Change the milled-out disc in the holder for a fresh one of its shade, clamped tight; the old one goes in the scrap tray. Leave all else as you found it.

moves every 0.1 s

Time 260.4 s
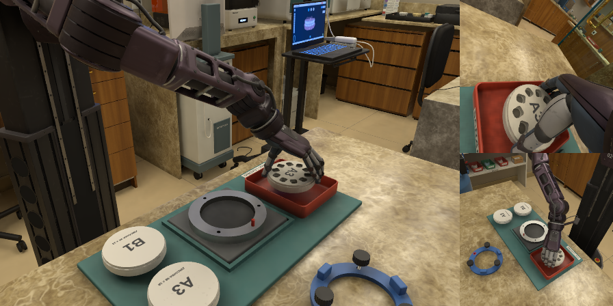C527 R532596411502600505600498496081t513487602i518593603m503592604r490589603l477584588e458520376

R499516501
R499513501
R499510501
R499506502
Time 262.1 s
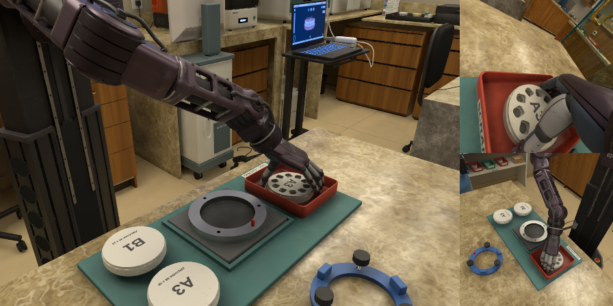C527 R532602411502600505600498496081t513481599i518599600m503598601r490595599l477589585e458525378

Rt500498498i500505495
Rt501502501i500497502m500498501r500501499l499504497
Rt500503501
Ri500495504
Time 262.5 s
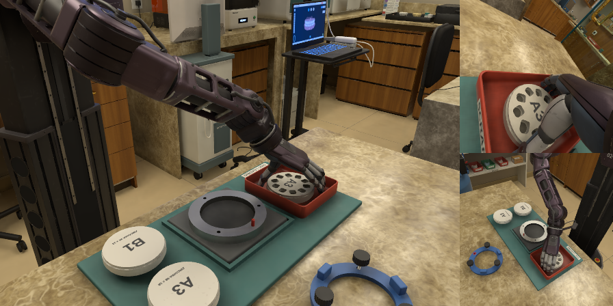C527 R532602411502600505600498496081t513479598i518601597m503599600r490599597l476595580e458525378

Rl500501499
hold
hold
R500492501
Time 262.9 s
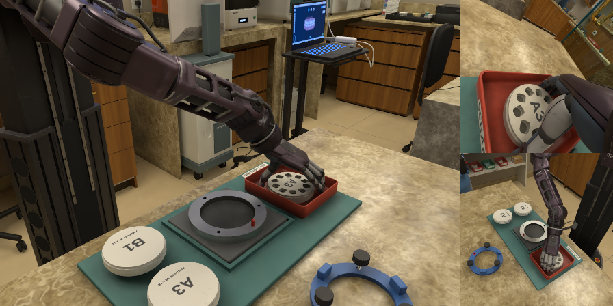C527 R532602411502600505600498496081t512481598i518598599m503599600r490599597l477595581e458525378

R500483501e501486495
R498472499e500478491
R495467495
R487473482500503500500
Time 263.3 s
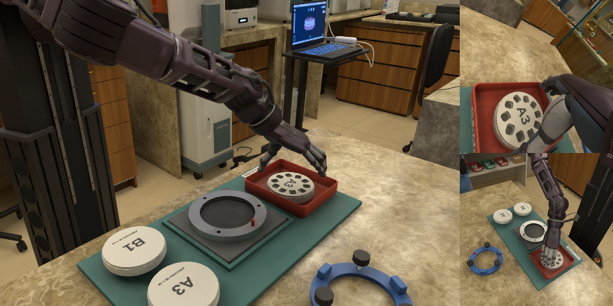C527 R531590409503600505600497496081t512481598i518598599m503599600r490599597l477595581e457517374

R477485468500506501500
R472494460500507500500
R470498458500508500500e466493476
R470500458500508500500
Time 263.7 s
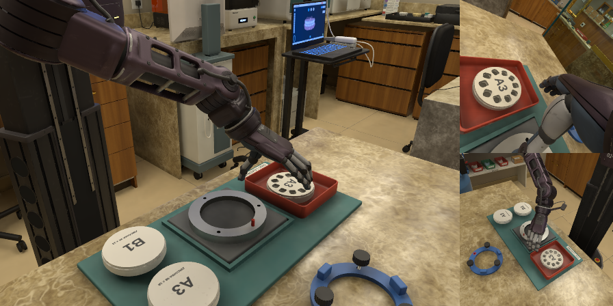C527 R519588392503600505599498485081t512481598i518598599m503599600r490599597l477595581e445514364

R471500459500507500500
R471500459500507501500
R471500457500507501500
R471500458500508500500
